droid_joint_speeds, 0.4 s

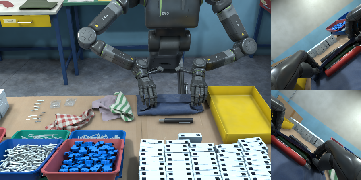R joints 51 46 -101 111 -40 -62 111, 468 -127 38, 60 14 -79, 78 14 62, 0, tips 15 44 122, 22 56 125, 4 55 124, -13 51 121, -28 53 109. L joints 26 34 -70 108 -42 -55 88, 467 61 38, 61 -14 -78, -77 13 -62, 0, tips 14 -43 125, 21 -52 126, 4 -47 125, -12 -47 122, -28 -49 109. Torso joints 296. Base. Camera 1562 -225 808, -85 1 -53, 2 100 -1

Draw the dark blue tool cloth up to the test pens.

[0.04, -0.01, -0.03, -0.01, 0.03, 0.00, 0.01, 1.00, -0.002, -0.020, 0.006, 0.001, 0.012, 0.004, -0.001, 0.008, 0.003, 0.000, 0.008, 0.000, 0.000, 0.008, 0.000, 0.01, 0.00, 0.00, 0.00, 0.01, 0.00, -0.01, 1.00, -0.003, 0.023, 0.009, 0.003, -0.014, 0.006, -0.001, -0.010, 0.003, 0.000, -0.008, 0.000, 0.000, -0.005, 0.002, 0.000, 0.000, 0.000, 0.000]
